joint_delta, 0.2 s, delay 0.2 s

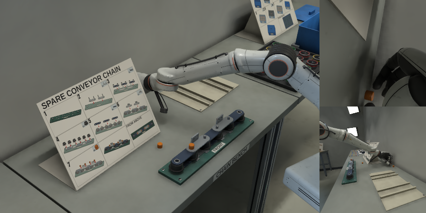R joints -38 51 65 -80 17 14, 829 473 12, 73 -30 -61, 38 92 1, 17, tips 24 40 155, 24 94 156, 9 62 106, -14 57 94, -30 56 84. Torso joints 414. Base. Camera -556 1233 968, 70 -47 -54, -54 -84 3

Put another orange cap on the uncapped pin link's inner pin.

R500502502484498518496t500503500i501496500m500500500r500500500l500500500
